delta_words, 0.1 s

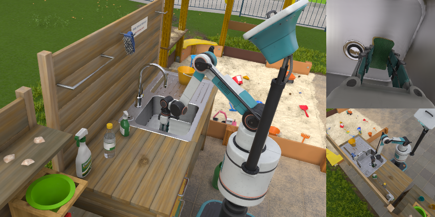R 121 1246 1689, 0 100 0, -32 0 -95, 46. Camera 1945, 5 53 85, 100 -9 0

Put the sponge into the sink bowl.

R left 1 down 19 tipaway 0 close 1
